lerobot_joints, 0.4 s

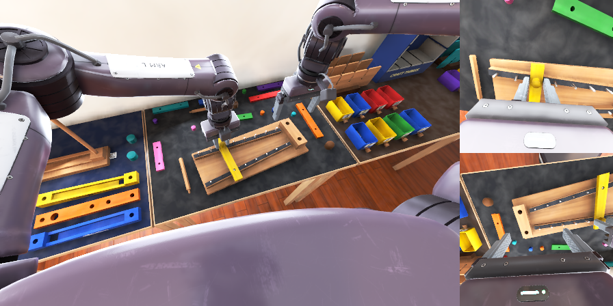R joints 130 51 -133 108 -73 20 136, 466 -283 939, 0 0 -100, -9 100 0, 110. L joints 99 -1 -114 80 -67 13 5, 469 -52 822, 0 0 -100, 24 -97 0, 30. Torso joints 671. Base. Camera 122 -15 1364, 48 -9 -87, -19 -98 0
{"right_j1.pos": 130.2, "right_j2.pos": 50.5, "right_j3.pos": -132.8, "right_j4.pos": 107.9, "right_j5.pos": -73.1, "right_j6.pos": 20.1, "right_j7.pos": 135.6, "right_grip.pos": 100, "left_j1.pos": 98.8, "left_j2.pos": -0.9, "left_j3.pos": -114.3, "left_j4.pos": 80.2, "left_j5.pos": -66.9, "left_j6.pos": 12.6, "left_j7.pos": 5.5, "left_grip.pos": 27, "t1.pos": 670.5, "forward.pos": 0.0, "left.pos": 0.0, "turn_left.pos": 0.0}

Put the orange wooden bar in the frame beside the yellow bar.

{"right_j1.pos": 121.0, "right_j2.pos": 52.6, "right_j3.pos": -132.7, "right_j4.pos": 98.8, "right_j5.pos": -70.2, "right_j6.pos": 15.4, "right_j7.pos": 126.5, "right_grip.pos": 57, "left_j1.pos": 103.7, "left_j2.pos": 2.8, "left_j3.pos": -112.2, "left_j4.pos": 85.4, "left_j5.pos": -69.2, "left_j6.pos": 15.2, "left_j7.pos": 6.5, "left_grip.pos": 27, "t1.pos": 670.4, "forward.pos": 0.0, "left.pos": 0.0, "turn_left.pos": 0.0}
